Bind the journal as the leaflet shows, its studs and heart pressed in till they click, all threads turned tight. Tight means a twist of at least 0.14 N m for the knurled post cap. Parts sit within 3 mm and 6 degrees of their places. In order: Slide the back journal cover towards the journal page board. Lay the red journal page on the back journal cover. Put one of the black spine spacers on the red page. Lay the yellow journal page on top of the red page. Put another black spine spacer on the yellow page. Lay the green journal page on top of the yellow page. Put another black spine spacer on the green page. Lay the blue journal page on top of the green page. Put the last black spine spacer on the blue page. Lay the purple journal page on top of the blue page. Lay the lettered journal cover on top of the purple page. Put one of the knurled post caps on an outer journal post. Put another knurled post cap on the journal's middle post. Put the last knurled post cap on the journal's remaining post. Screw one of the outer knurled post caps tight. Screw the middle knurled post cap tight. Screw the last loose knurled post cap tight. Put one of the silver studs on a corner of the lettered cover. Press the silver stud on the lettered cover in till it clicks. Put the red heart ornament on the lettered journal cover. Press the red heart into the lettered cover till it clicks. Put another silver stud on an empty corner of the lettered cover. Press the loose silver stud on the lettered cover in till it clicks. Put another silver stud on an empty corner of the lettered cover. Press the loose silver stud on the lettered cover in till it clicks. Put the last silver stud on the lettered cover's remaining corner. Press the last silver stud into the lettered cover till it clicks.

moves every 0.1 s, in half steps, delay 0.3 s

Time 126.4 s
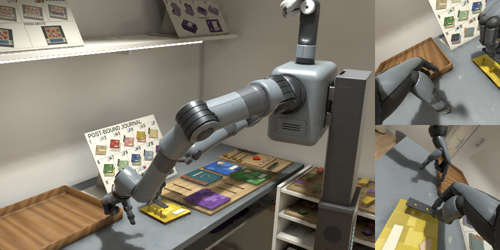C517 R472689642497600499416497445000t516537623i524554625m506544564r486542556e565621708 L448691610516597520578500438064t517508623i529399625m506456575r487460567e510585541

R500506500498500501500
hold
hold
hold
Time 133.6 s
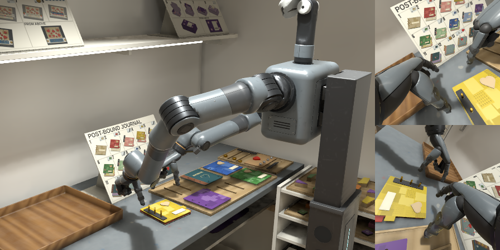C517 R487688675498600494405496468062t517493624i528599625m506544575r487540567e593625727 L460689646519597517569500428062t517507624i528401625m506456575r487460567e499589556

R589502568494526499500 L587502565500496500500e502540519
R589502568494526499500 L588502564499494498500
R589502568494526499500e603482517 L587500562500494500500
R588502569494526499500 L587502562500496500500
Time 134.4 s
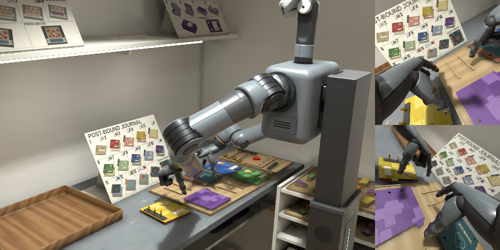C517 R525688705494599488400495508062t517493624i528599625m506544575r487540567e639623737 L497689674517597519575499434062t517507624i528401625m506456575r487460567e501608566

R588502569494526499500 L587502562500496500500e520552566
R589504568494526499500 L586500563500494500500e526550571
R586502568494526499500 L586500563500494500500e531548574
R586504568494526499500 L587502562500496500500e535546576
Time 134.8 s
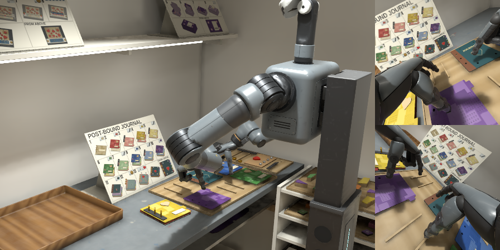C517 R544688720491598485404496527062t517493624i528599625m506544575r487540567e658614735 L516689687517597520578499437062t517507624i528401625m506456575r487460567e503619579

R586504568494526499500 L587502562500496500500e540540580
R589504568494526499500 L587500565500494500500e546536581
R588504569494526499500 L587500565500494500500e553530580
R585504566496526501500 L586500560500496500500e556524578
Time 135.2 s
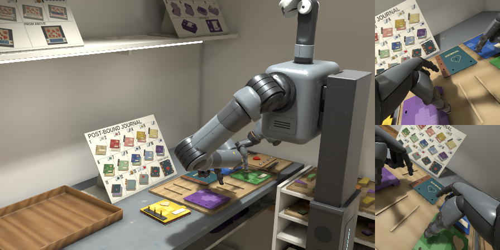C517 R563688734488598482411498546062t517493624i528599625m506544575r487540567e673602731 L534689701516597520580499440062t517507624i528401625m506456575r487460567e511629596

R580504562496524501500 L582502558500496500500e558518574
R568512554496520498500 L573506553500496500500e557514565
R551518541497516500500 L557510542500496500500e551508551
R531522524498510501500 L539516528e538504534
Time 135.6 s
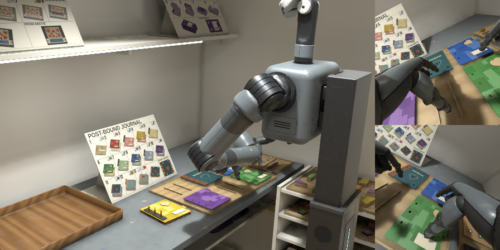C517 R579689747485597481420499560062t517493624i528599625m506544575r487540567e680595726 L550689713515597521582499443062t517507624i528401625m506456575r487460567e519633609

R516526511500504500500 L522518516
R504520505 L509514506
R500514500 L503510500
hold
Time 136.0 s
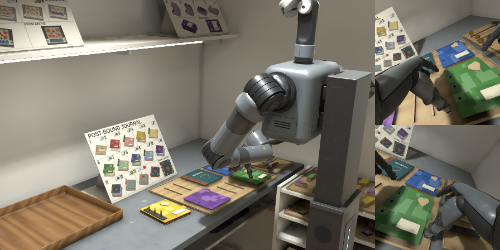C517 R591693756482596480428501569062t517493624i528599625m506544575r487540567e684595722 L564692723515597521584499446062t517507624i528401625m506456575r487460567e531635621

R500502500
hold
hold
hold
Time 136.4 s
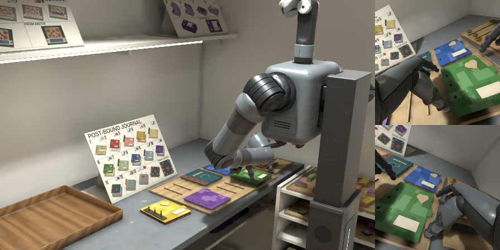C517 R591695757482597481428501569062t517493624i528599625m506544575r487540567e684597721 L565694723515597521584499446062t517507624i528401625m506456575r487460567e532636622

R502506499499502498500 L499504498
R503512498 L500510497
R503520498500502500500 L502518496
R503524498 L503522498
R503524498 L503522498
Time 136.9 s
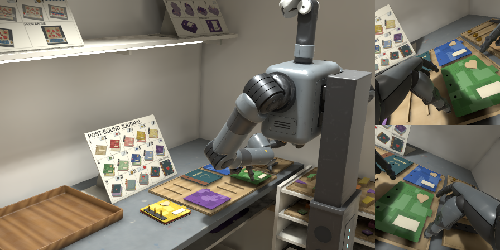C517 R592697756483597480429502570062t517493624i528599625m506544575r487540567e684597721 L565695723515597521584499446062t517507624i528401625m506456575r487460567e532636621

R502520499 L502518499
R499514498 L501512502
R498508497 L502506503
R496504495 L504502505
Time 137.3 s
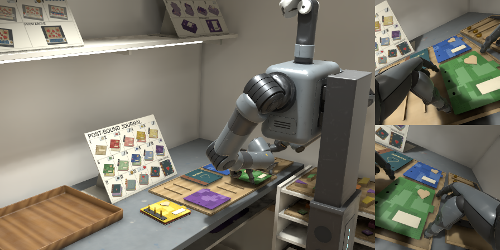C517 R592701756483597481429501570062t517493624i528599625m506544575r487540567e683601719 L565699723515597521584499445062t517507624i528401625m506456575r487460567e534637621

R495500494 L504500505
R495500494 L504500505
R495502494t501501500 L504500505i500501501
hold
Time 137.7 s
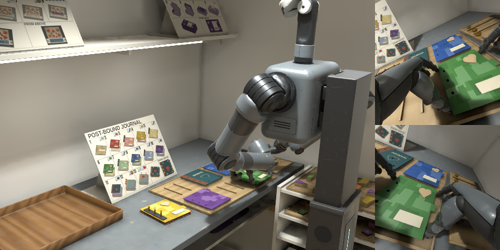C517 R592703755483597481429501570062t516493624i528599625m506544575r487540567e683603719 L566700723515597521584499445062t517507624i528401625m506456575r487460567e535637622

Rt502501500 Lt501499500
Rt503501501
Ri500499500
R498500497 Lt502499501i500499500
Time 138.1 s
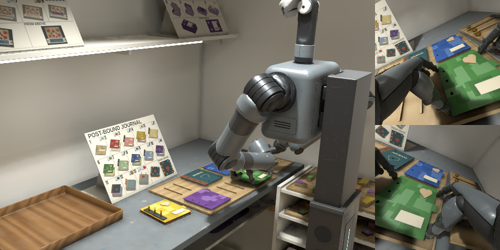C517 R592703755483597481429502571063t515492623i528600625m506544575r487540567e683603719 L566700724515597521584499446062t516507623i528401625m506456575r487460567e535637622

R498498497t504502501 L504496502
R496492495 L504490502t503499501
R495480494 L502478503502500499500i500498499e491494504
R494468492 L500466500t502500500i500501499
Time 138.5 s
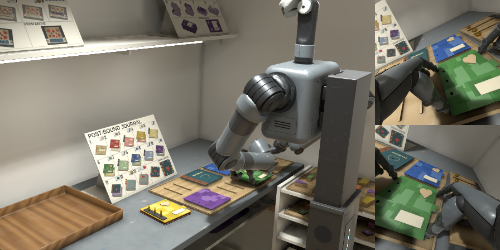C517 R592702755483597481429502571062t516493624i528599625m506544575r487540567e683603719 L566700724515597521584499446062t516507624i528400625m506456575r487460567e535637622

R484460482 L490458490i500501500r500500499
R469460469 L477460477t502499500m500500499
R452468453500502500500 L460466460500502500500i500502501
R440478440t504500500 L445478447r500500499e445492444
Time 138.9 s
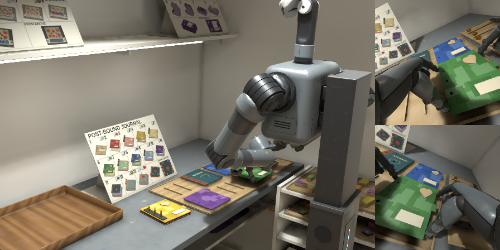C517 R591698754483597481429501571061t516494624i528600625m506544575r487540567e684601719 L565695723515597521584499446062t515506624i528400625m506456575r487460567e533636622

R430486430500502500500 L434486437i500502500m500500499e441488432
R423492425 L428492432502502499500i500501500e442484421
R422494424500502503500 L427496430502504499500e447478417
R421496422500502503500i500499501e460572483 L426498428e450472415
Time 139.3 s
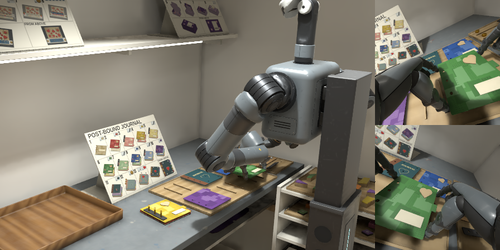C517 R581692745483597481430502571062t517494624i528600625m506544575r487540567e684602718 L555689714515597521584499445061t515506623i528401625m506456574r487460566e524635613

R421496422498502501500 L426496426500502500500e456466415
R419496423498502501500 L426496426500502500500t502500500e463460415
R420496425 L426498428500502500500e469456416
R422496424500504500500t503501500i500499500 L426498428500502500500e473452418
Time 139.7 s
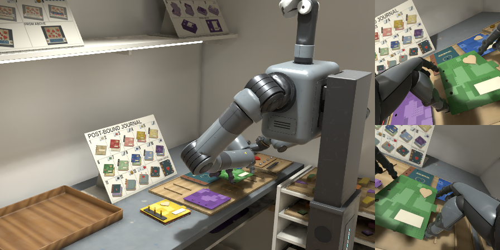C517 R563692727483597482431501572062t517493624i528599626m506544575r487540567e675620714 L537689696515597521583499444061t515506623i528400625m506456573r487460565e510628590

R422496424i500499499 L427496427500504500500e477446420
R422496424 L427496427e484442422
R422496424498502501500 L424496427e489440426
R422498424498504501500i500501500 L424496427502502499500e495438431
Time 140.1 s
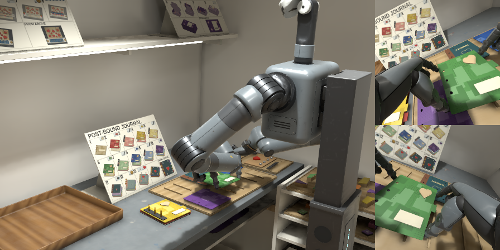C517 R547692711483597482432502573062t517493623i528598626m506544575r487540567e661634708 L520688681515597521582499443061t515505623i528400625m506456573r487460565e504618573

R423498425t503502501i500501500 L427496427e499438436
R420496425i500501500 L424496427500502500500
R422496426500504500500 L424498427500504500500
R423498425 L424498427
